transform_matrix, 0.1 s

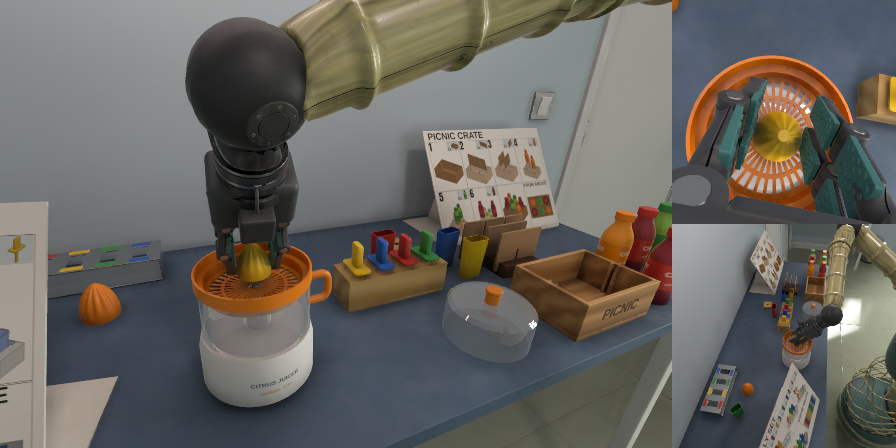R 688 51 183, 56 -8 -83, -12 -99 1, 40. Base. Camera 291 127 382, 83 -40 -38, -42 -91 3
matrix: 0.821 -0.120 0.558 0.688 -0.093 -0.993 -0.076 0.051 0.563 0.011 -0.826 0.183; gripper: 0.040
base: 0.000 0.000 0.000

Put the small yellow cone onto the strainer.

matrix: 0.827 -0.015 0.563 0.688 -0.007 -1.000 -0.017 0.051 0.563 0.011 -0.827 0.182; gripper: 0.031
